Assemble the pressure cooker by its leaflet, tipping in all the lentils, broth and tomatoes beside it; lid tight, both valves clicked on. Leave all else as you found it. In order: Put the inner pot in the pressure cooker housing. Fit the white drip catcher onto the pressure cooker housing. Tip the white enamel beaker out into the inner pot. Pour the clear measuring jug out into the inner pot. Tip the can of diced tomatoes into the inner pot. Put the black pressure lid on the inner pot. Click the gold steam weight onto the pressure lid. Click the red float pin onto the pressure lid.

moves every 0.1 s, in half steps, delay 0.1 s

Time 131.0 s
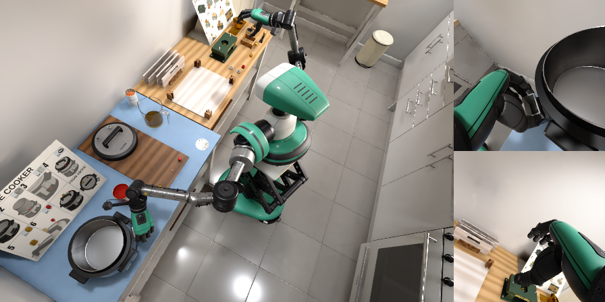C561 R547690525455586523423450540076t515501624i521592626m504593625r487593621l473593608e630730530 L441768289476596486454501589038t515484624i521431625m504430625r487438621l472436610e527717316

L500510500
L499512502
L499512502
L499510502
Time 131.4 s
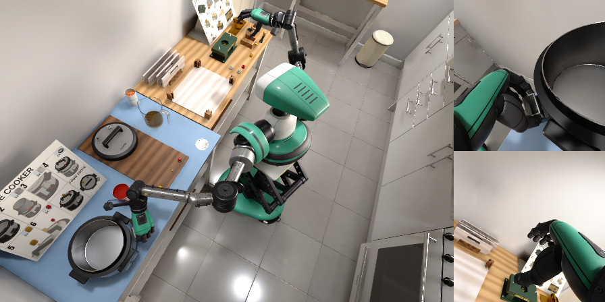C561 R547690525455586523423450540076t515501624i521592626m504593625r487593621l473593608e630730530 L441770289476596486454501589038t515484624i521431625m504430625r487438621l472436610e526718316

L500508503
hold
L500498500
hold
